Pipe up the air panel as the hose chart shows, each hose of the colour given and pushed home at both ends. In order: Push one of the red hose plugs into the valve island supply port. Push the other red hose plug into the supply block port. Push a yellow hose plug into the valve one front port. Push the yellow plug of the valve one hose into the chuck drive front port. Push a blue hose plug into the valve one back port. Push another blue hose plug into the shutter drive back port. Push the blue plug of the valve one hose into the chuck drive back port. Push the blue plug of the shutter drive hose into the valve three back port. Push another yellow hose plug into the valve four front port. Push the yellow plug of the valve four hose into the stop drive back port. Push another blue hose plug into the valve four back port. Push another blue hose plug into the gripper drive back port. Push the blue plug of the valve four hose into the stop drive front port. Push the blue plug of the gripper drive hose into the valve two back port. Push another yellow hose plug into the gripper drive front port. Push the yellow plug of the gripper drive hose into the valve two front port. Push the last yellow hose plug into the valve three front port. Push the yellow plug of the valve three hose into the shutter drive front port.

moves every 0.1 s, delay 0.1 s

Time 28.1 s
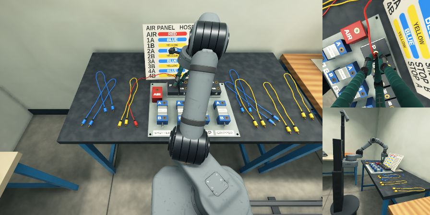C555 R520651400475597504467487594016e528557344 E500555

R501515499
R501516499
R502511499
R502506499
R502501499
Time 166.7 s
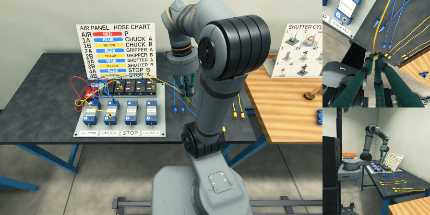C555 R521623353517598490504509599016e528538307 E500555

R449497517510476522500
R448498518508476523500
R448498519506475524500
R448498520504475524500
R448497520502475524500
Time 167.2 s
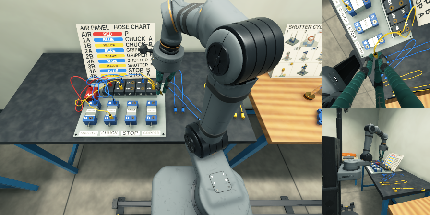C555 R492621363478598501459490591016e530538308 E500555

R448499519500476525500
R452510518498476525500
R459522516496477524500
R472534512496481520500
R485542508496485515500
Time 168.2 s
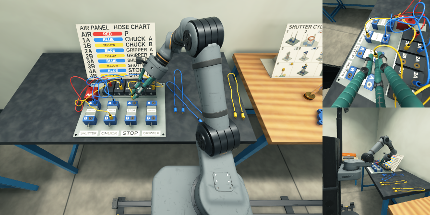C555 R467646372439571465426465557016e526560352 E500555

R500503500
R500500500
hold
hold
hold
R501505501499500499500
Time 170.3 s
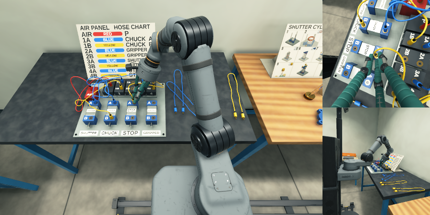C555 R466652373466592479417481553016e514554343 E500555

R502503501513499478500
R502507502506500490500
R503511502499500501500
R503514503497500504500
R503516502
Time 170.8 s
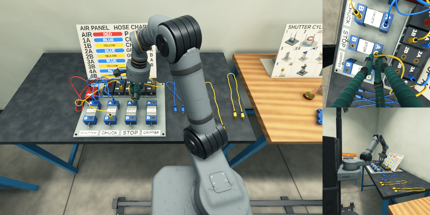C555 R466653373479597487415488551016e508553339 E500555

hold
R501511500500500498500
R501508501
R501504501
hold
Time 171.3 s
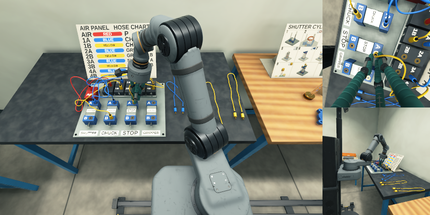C555 R466653373479597487415488551016e509553339 E500555

hold
R501503500
R501502500500500499510
hold
hold
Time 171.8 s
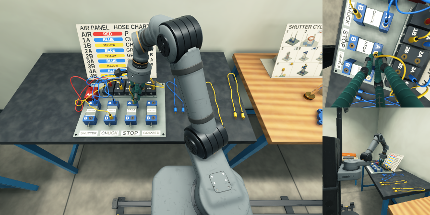C555 R467653373480597487415489551020e509553339 E500555

R500500500
R500498500500499500505
R501491501
R503482502500501500500
R505470502500504499500
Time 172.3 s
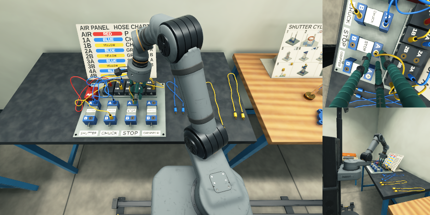C555 R467649373480597487415489551031e510551337 E500555

R507461501501508498500
R510454500502515495500
R515452498502521493500
R523465496502527492500
R530482495501530490500
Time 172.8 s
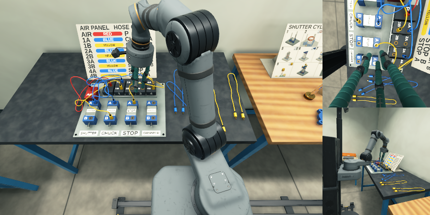C555 R475627373486599497435493575031e515544326 E500555

R534494495500531489500
R535500495499532489500
R536502494498532489500
R536501494497532490500
R535501495496532490500
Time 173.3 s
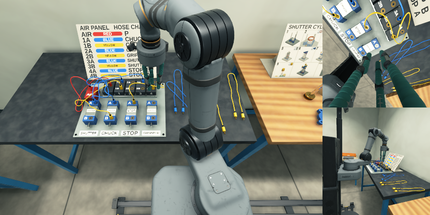C555 R493625370503600498488502599031e518541320 E500555

R535502496494532490500
R535502496493532491500
R535502496493532492500
R535502496492531493500
R533505496491531494500
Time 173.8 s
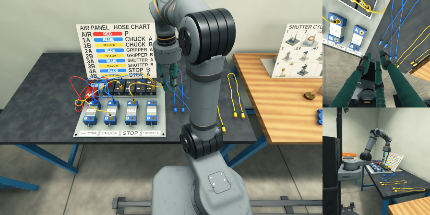C555 R512626367511597481547512587032e521543326 E500555

R530517498491531495500
R525530498491529496500
R517539499492525497500
R510542499494520499500
R506538500496515499500
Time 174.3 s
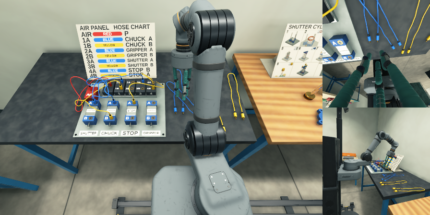C555 R524642366502592461584519551031e527550341 E500555

R505531500497512500500
R504523500499509500500
R503515500499506500500
R501507500
R500502501501501500500
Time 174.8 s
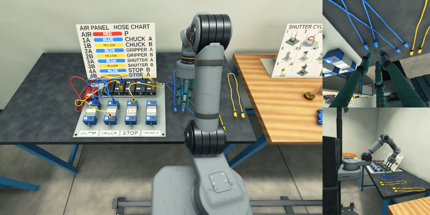C555 R526654366496590457591521537031e530555348 E500555

hold
hold
hold
hold
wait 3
R500504501495500500500
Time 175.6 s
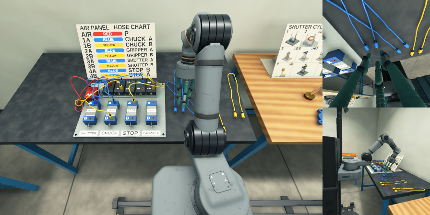C555 R526654366496591458591521537032e530555348 E500555

R501509502490500501500
R502514505485500502500
R503516505482500502500
R504518504482500502500
R503518503485500502500
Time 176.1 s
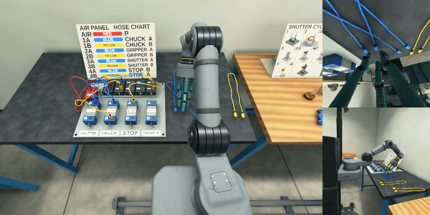C555 R527661368494576435590532529032e533575365 E500555

R501517501492500501500
R500514500
R499507499
R500503500
hold
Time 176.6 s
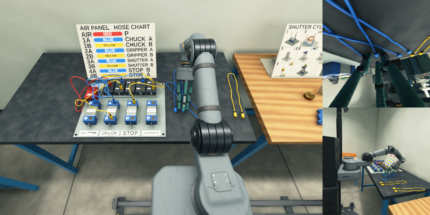C555 R527666369493571430590535527031e534584370 E500555

hold
R500504500500500500490
R500504501500500500490
R500504501500500500490
R500503500500500500474
hold
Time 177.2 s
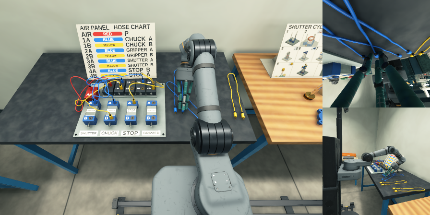C555 R527666369493570429590535527020e534585370 E500555

hold
hold
hold
R500492500502497500500
R500481500505494500500
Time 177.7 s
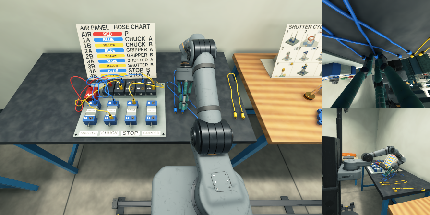C555 R527666369494571430590535527016e533583369 E500555

R498468499508491500500
R498459499510489500500
R499450500512486500500
R499444501513484501500
R497442502514482502500
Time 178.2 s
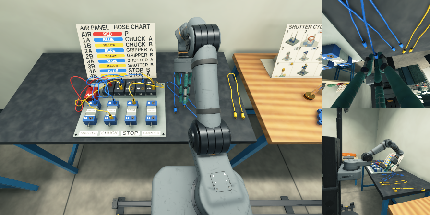C555 R527645369506583445581528551016e528559353 E500555

R494445504515480504500
R488459511517478506500
R481475518519476508500
R476488524519475510500
R473495526518476512500
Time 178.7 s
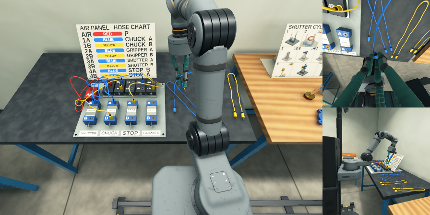C555 R520623375512597480551512586016e525545332 E500555

R473497527517476515500
R473497528517475517500
R474497528516475519500
R474497529514476520500
R473498530511476521500
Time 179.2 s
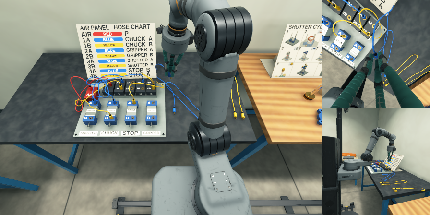C555 R506622390485598509505491599016e531542327 E500555

R473500530510475522500
R476508528508476523500
R479518524506477523500
R486531518504480521500
R492540511502484517500
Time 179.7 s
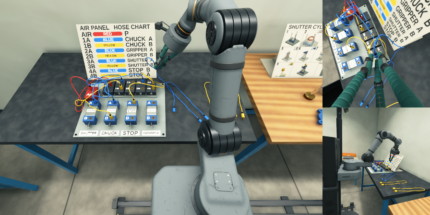C555 R492627404445584506468473591016e540552345 E500555

R496538506501488513500
R498533503501491510500
R499525502500494507500
R500517502500496504500
R500508501500498502500
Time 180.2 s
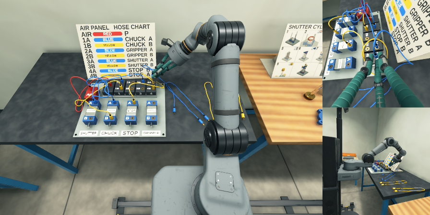C555 R491645406430571494457465583016e545566359 E500555

R500503500
hold
hold
R502505500
R503508500
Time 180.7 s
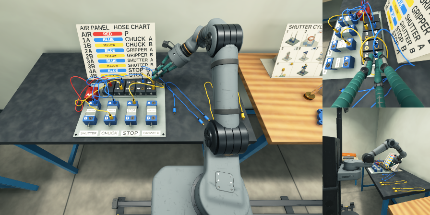C555 R491646406429571493457465583016e545567359 E500555

R503508501
R501506500
R499505500
R498505499
R499506500
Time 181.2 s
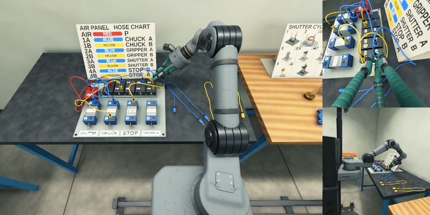C555 R491650406429570493457465583016e545568361 E500555

R500506500
R500505500
hold
hold
hold
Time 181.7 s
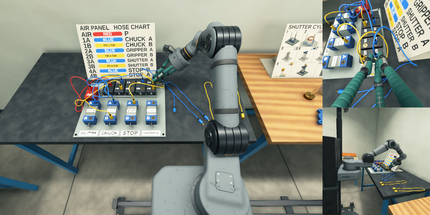C555 R491651406429570493457464583016e545569361 E500555

hold
hold
R500502500501500489500
R500501500502500478500
R500501499503499470500
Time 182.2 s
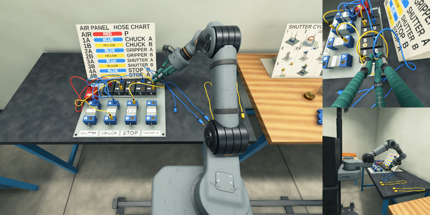C555 R491651406436577494454468583016e539565358 E500555

R501502500503499468500
R502503500502500470500
R502504501502500474500
R502508501501500488500
R503512501500501501500
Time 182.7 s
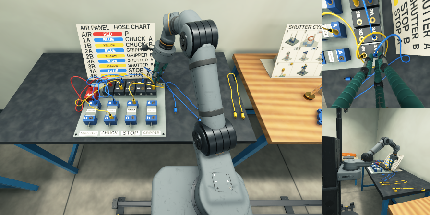C555 R490650407480598498443490581016e522562354 E500555

R504515501
R503517501499500500500
hold
hold
R501509500
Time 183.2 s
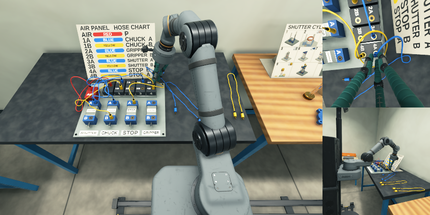C555 R491651407475597499444487582016e524562355 E500555

R501505500
hold
hold
R501503500
R501502500499500500510
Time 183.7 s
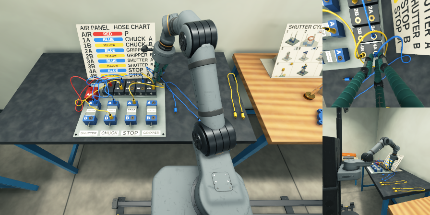C555 R491651407476597498444487582016e524562354 E500555

hold
hold
R501502500500500499500
hold
hold
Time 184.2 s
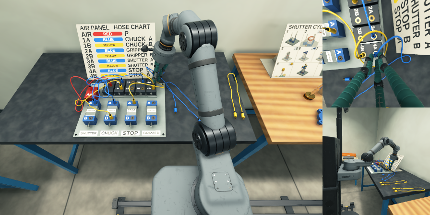C555 R491651407476597498444488582017e524562354 E500555

hold
hold
R500498500500500500506
R502490500
R504480500
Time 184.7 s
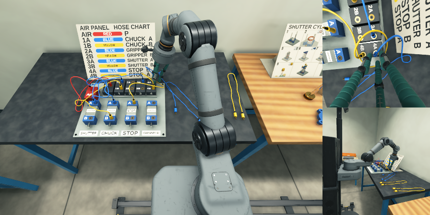C555 R491651406476597497444488582032e524561354 E500555

R506467499500502499500
R508459496500505496500
R513454488500510493500
R521455479500515491500
R532470467499518489500
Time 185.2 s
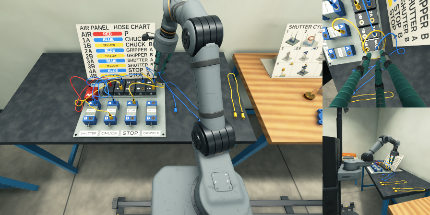C555 R497631403482598501453491588032e526552343 E500555

R540488458497520487500e511476463
R543499454495521486500
R543502454495521486500
R543502453494521487500
R543502453493521488500
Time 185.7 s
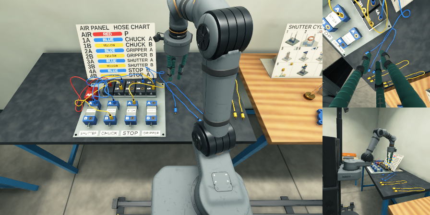C555 R518626380505600499488502599032e531542324 E500555

R543502454492521488500
R542504455491521488500
R539515457490521489500
R534527463490520490500
R524538474491516492500
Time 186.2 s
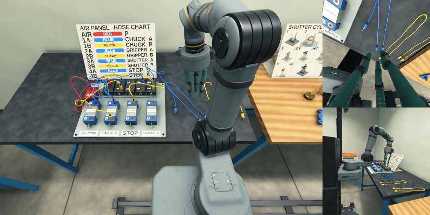C555 R540630357520596480528514595032e536540318 E500555

R514544485493512494500
R508541491495509496500
R505533494497507497500
R504524496498504498500
R502516497499503499500
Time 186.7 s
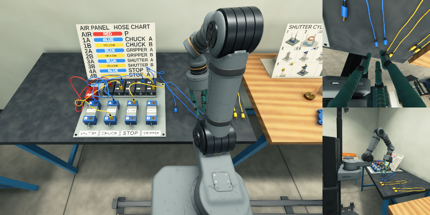C555 R546651350523591465548521586032e534545333 E500555

R501508499
hold
hold
hold
R500504501496500498500
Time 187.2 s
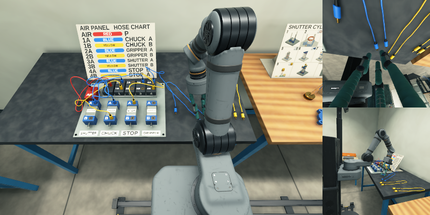C555 R547654349523591465549521585032e535545334 E500555

R501509501491500495500
R501513503487499492500
R501516503485499490500
R500517502485499490500
R500517502488499492500
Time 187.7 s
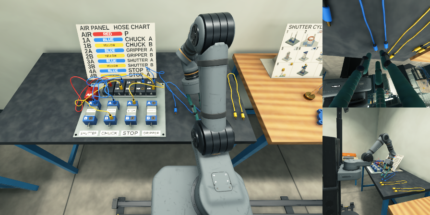C555 R547660350533578447552532579032e528560354 E500555

R501516501494499495500
R501513500
R500507499
hold
R500503500500500501500
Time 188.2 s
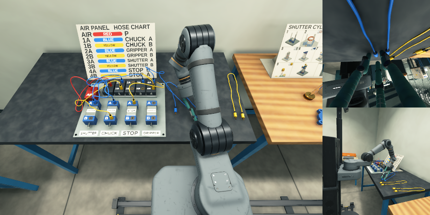C555 R547666351539570441554535577032e525567359 E500555

hold
hold
R500503500500500501490
R500504500500500501490
R500504500500500501490
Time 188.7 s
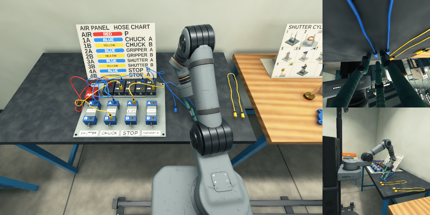C555 R547666351539570440554535576031e525567360 E500555

R499504500500500501469
hold
hold
hold
hold
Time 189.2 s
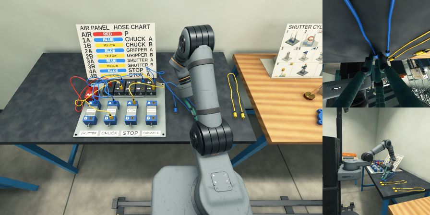C555 R547666351539570440554535577016e525568360 E500555

hold
hold
R500491499502498502500
R499479499505495503500
R499466499507493505500
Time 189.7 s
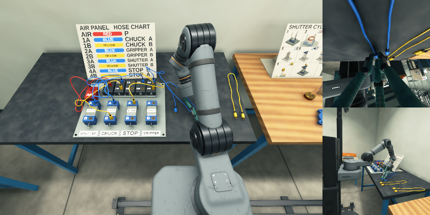C555 R547662350539574444550534580016e525562355 E500555

R499457500508490507500
R499448500509488508500
R498442500510487509500
R494441501511485512500
R488446504511483514500
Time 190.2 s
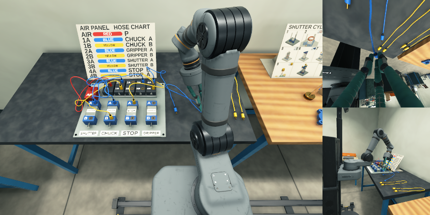C555 R545634351534589471524522595016e532541322 E500555

R476462508511480517500
R464479513511478520500
R456491516510477523500e516499476
R454496518509477525500
R454497519507477526500
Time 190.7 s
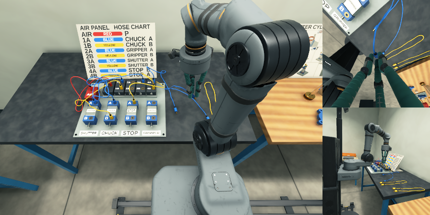C555 R526622358504600498478502598016e540538303 E500555

R453497519506477527500
R451497520504477528500
R452498520502477528500
R455506519499477527500
R460517518497478527500
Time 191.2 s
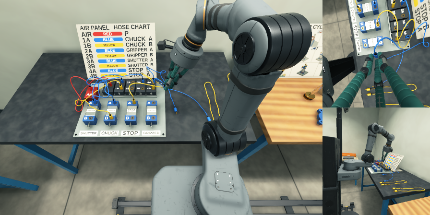C555 R501622368458590493443480580016e543540317 E500555

R472532513497482523500
R485543508497486518500
R493542504497490513500
R496536503497493509500
R498527502498495506500
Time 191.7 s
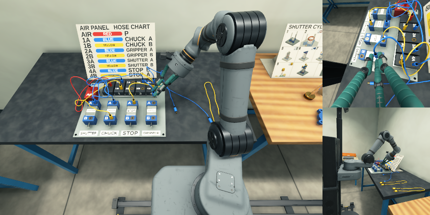C555 R492642371437573473432466565016e545553344 E500555

R499519501499497504500
R499510501
hold
hold
R500500500500499500500
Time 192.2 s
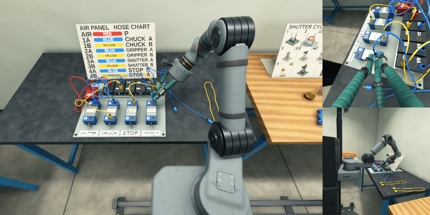C555 R492647372435570471432464564016e545557349 E500555

hold
R500500500
R501500500
R501504501500500499500
R502509503499500498500
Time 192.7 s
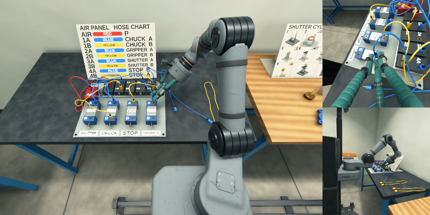C555 R492648372436570470431464563016e545557350 E500555

R501509503
R500506501
R500505499
R499505499
R499506500
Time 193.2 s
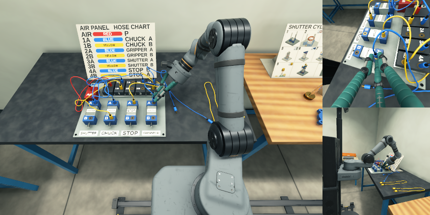C555 R492651373437571469431466563016e544559352 E500555

R500506500
hold
hold
hold
R500502500505500490500
